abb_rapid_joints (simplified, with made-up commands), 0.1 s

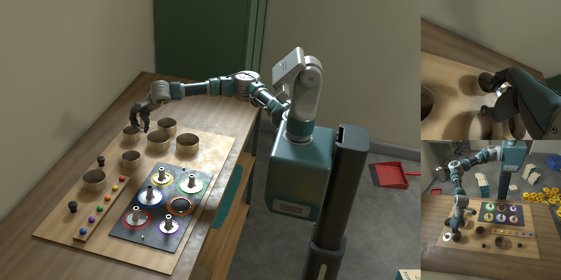R joints 82 52 -86 78 -126 65 -122, 681 -336 94, 0 -1 -100, 91 -41 0, 38, tips 15 20 124, 24 73 125, 6 73 126, -10 41 66, -22 40 59. Torso joints 694. Base. Camera 20 1081 1135, 21 -79 -58, -96 -28 4
MoveAbsJ [81.5,52.5,-85.9,78.4,-125.9,64.5,-121.7], v10, fine, tool0;
g_MoveTo 37.8;
Set_thumb [15.1,20.2,124.4];
Set_index [24.3,72.8,125.5];
Set_middle [6.0,73.4,125.5];
Set_ring [-9.7,40.7,66.4];
Set_little [-21.8,39.6,59.3];
Set_torso [694.2];
Set_base [0.0,0.0,0.0];

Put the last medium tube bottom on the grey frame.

MoveAbsJ [81.5,51.3,-85.0,67.7,-122.9,61.0,-128.6], v500, fine, tool0;
Set_thumb [15.2,20.3,124.4];
Set_index [24.2,72.9,125.5];
Set_middle [5.9,73.4,125.5];
Set_ring [-9.7,40.7,66.5];
Set_little [-21.6,39.6,59.4];
